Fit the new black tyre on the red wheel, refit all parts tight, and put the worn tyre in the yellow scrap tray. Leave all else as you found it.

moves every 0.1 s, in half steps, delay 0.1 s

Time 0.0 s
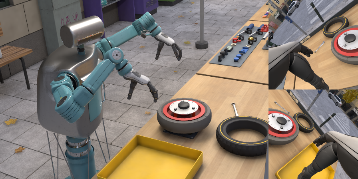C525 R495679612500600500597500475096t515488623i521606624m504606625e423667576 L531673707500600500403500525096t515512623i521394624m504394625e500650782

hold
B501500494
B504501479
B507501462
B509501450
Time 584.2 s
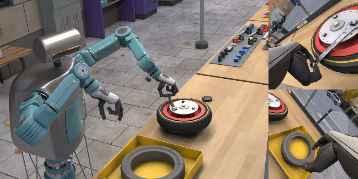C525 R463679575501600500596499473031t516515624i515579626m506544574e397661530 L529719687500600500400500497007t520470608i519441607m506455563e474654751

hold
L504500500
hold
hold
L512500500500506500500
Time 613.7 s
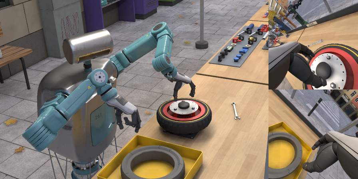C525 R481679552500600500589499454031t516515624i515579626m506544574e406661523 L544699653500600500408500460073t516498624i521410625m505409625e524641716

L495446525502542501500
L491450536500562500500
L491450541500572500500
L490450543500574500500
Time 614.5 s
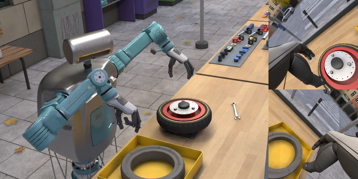C525 R481679552500600500589500454031t516515624i515579626m506544574e406662523 L541679668500600499409501542072t516497624i521410625m505409625e513650749

L500494504502510501500
hold
hold
hold
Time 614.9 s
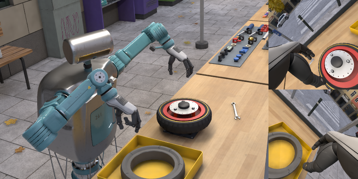C525 R481679552500600500589499454031t516515624i515579626m506544574e406661523 L541679668500600500411500546072t516497624i521410625m505409625e513651750

hold
hold
hold
hold
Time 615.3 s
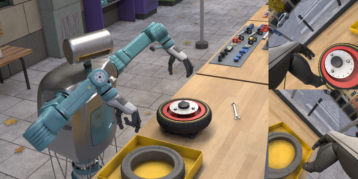C525 R481679552500600500589499454031t516515624i515579626m506544574e406661523 L541679668500600500411500545072t516497624i521410625m505409625e513651750

hold
hold
hold
hold
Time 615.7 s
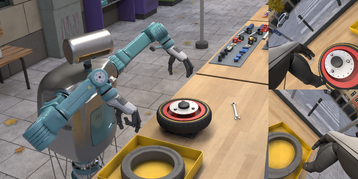C525 R481679552500600500589499454031t516515624i515579626m506544574e406661523 L541679668500600500411500545072t516497624i521410625m505409625e513651750

done
